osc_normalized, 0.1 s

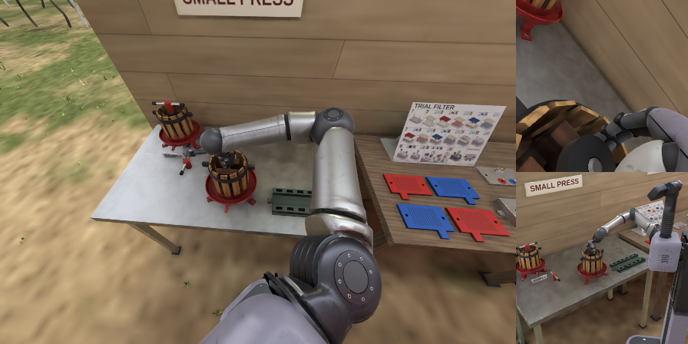R 526 -241 221, -1 0 -100, 70 -71 -1, 47, tips 12 9 105, 20 68 105, 6 69 106, -8 36 47. Base. Head -40 52. Camera 109 -50 713, 47 -39 -79, -64 -77 0

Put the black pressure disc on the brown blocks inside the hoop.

[0.001, 0.001, -0.015, 0.000, 0.000, 0.000, 0.21, 0.000, 0.000, 0.000, 0.000, 0.000, 0.000, 0.000, 0.000, 0.000, 0.000, 0.000, 0.000, 0.000, 0.000, 0.000, 0.000, 0.000]
